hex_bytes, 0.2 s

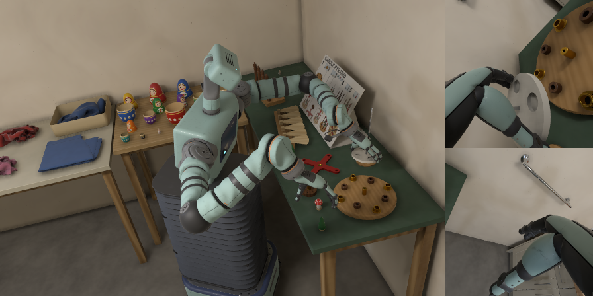R 135 785 813, 0 100 0, 94 0 -35, 81, tips 13 -10 103, 18 89 104, 3 90 105. L 399 973 1223, 24 95 20, -66 2 75, 81, tips 12 17 100, 18 -94 102, 4 -94 103. Base. Camera 1897, -9 57 82, 99 16 0

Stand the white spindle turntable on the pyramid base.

7FC7FE8008008008000008008008008008008008008008009C26C778180C7FB80D000800800800800800800800800800800800800
